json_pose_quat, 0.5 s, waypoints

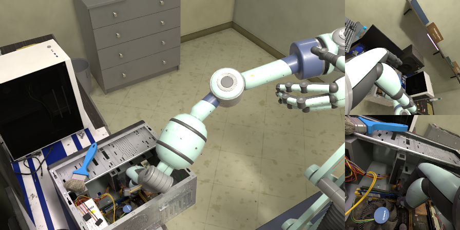R 689 -378 699, 25 -8 -96, -13 -99 4, 0, tips 14 37 123, 17 53 125, 7 44 66, -10 38 58. L 398 -107 1241, 23 -96 -18, -92 -27 27, 96, tips 15 12 123, 21 -106 124, 4 -106 125, -13 -107 122. Camera 849 216 1598, -35 -64 -68, -87 49 -1
{"right": {"position": [0.689, -0.378, 0.699], "rotation": [0.030, 0.989, -0.062, 0.130], "gripper": 0.000, "thumb": [0.014, 0.037, 0.123], "index": [0.017, 0.053, 0.125], "middle": [0.007, 0.044, 0.066], "ring": [-0.010, 0.038, 0.058]}, "left": {"position": [0.398, -0.107, 1.241], "rotation": [0.462, 0.663, -0.387, 0.444], "gripper": 0.096, "thumb": [0.015, 0.012, 0.123], "index": [0.021, -0.106, 0.124], "middle": [0.004, -0.106, 0.125], "ring": [-0.013, -0.107, 0.122]}}

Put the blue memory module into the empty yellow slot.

{"right": {"position": [0.690, -0.378, 0.698], "gripper": 0.005, "thumb": [0.012, 0.032, 0.123], "index": [0.017, 0.061, 0.126], "middle": [0.006, 0.044, 0.066], "ring": [-0.010, 0.037, 0.058]}, "left": {"position": [0.398, -0.108, 1.241]}}
